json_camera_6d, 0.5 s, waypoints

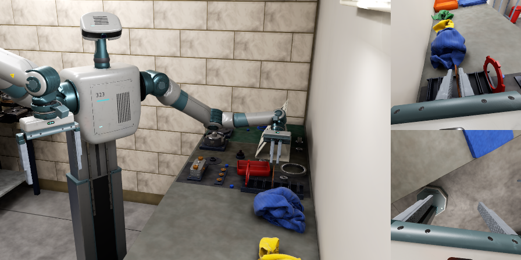R -396 117 1035, -1 94 34, -75 22 -62, 128. L 373 152 1739, -20 83 -51, -97 -9 24, 17. Base. Camera 880, 1 -94 -34
{"right": {"position": [-0.396, 0.117, 1.035], "rotation": [0.656, 0.263, -0.707, -0.755, 0.220, -0.618], "gripper": 0.128}, "left": {"position": [0.373, 0.152, 1.739], "rotation": [-0.151, -0.544, -0.825, -0.968, -0.090, 0.236], "gripper": 0.017}, "base": [0.000, 0.000, 0.000]}

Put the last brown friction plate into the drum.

{"right": {"position": [-0.397, 0.117, 1.035], "rotation": [0.656, 0.262, -0.708, -0.755, 0.221, -0.618], "gripper": 0.128}, "left": {"position": [0.372, 0.158, 1.736], "rotation": [-0.150, -0.545, -0.825, -0.968, -0.090, 0.235], "gripper": 0.000}, "base": [0.000, 0.000, 0.000]}
